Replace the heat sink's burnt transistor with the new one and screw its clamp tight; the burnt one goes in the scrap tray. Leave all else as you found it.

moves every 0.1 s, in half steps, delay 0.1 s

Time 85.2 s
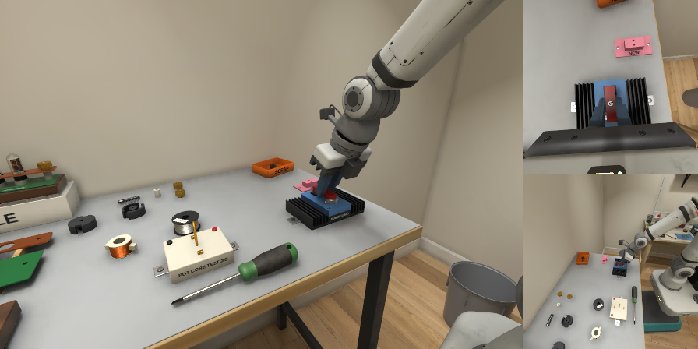C521 R530563377481591538589500546017e573450291

hold
hold
hold
hold
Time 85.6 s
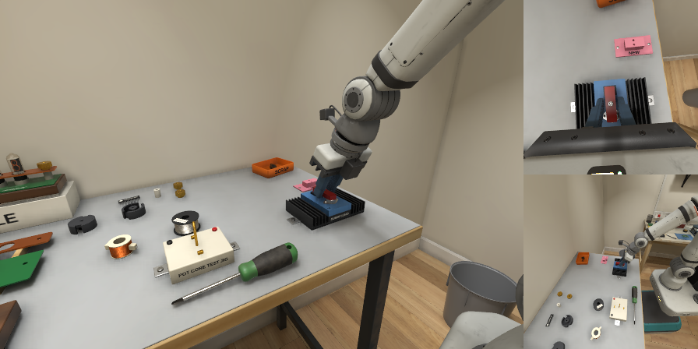C521 R530563377481591538589500546025e573450291

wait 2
R500500500495494495500
R500498500488490491500
R500494500481484487500
R500492500477482484500
R500492500475478483500
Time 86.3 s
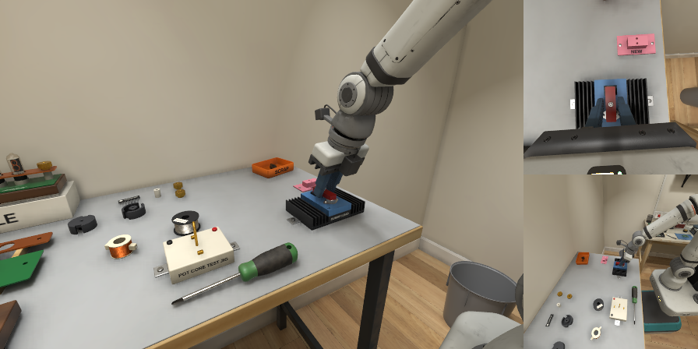C521 R530562377485595528585499553025e571450295

R500494500476478481500
R500494498476478481500
R500492498476480481500
R500492500479484486500
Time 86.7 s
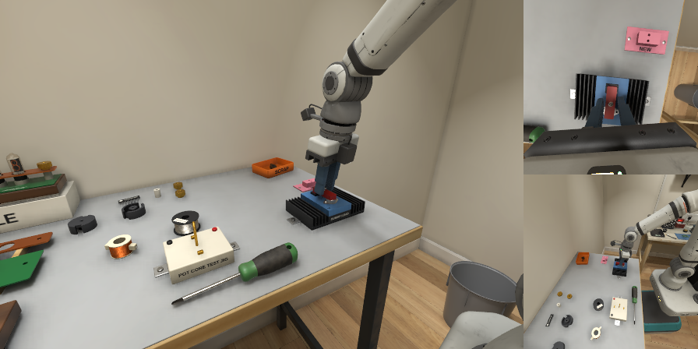C521 R530561377494599509576498565025e567451302

R502494500486488490500
R502498500493488494500
R500498500499486498500
R500500500500490500500
